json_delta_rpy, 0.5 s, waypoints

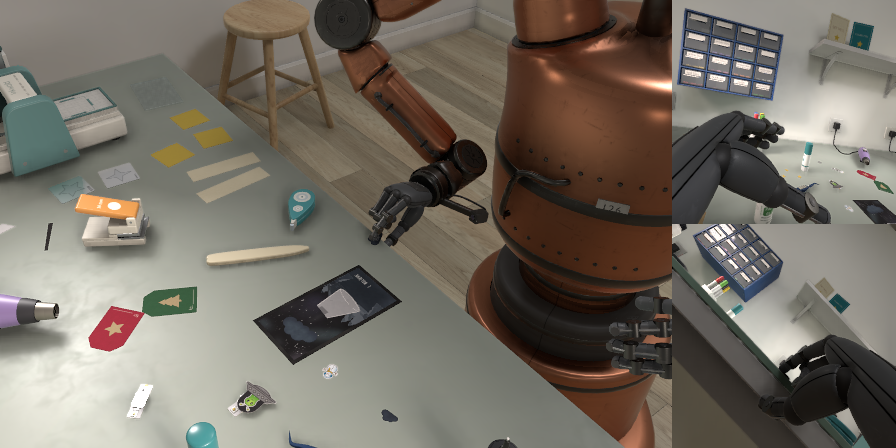R 385 -210 -15, 82 -9 -57, 57 -7 82, 17, tips 13 23 105, 12 69 106, 5 37 63, -9 34 56. L 555 156 191, 10 -94 -33, -93 3 -36, 81, tips 13 10 103, 18 -89 104, 3 -89 105, -11 -90 102. Camera 1056 185 643, -63 -45 -63, -58 81 0

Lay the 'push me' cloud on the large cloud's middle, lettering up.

{"right": {"position": {"x": 1.3, "y": -0.3, "z": 3.0}, "grip": 0.08, "thumb": {"thumb_x": 0.6, "thumb_y": 5.0, "thumb_z": -1.4}, "index": {"index_x": 1.1, "index_y": -10.7, "index_z": -1.4}, "middle": {"middle_x": 0.0, "middle_y": 0.0, "middle_z": -2.4}, "ring": {"ring_x": 0.0, "ring_y": 0.0, "ring_z": -2.4}}, "left": {"position": {"x": 0.1, "y": 0.1, "z": 0.0}}}
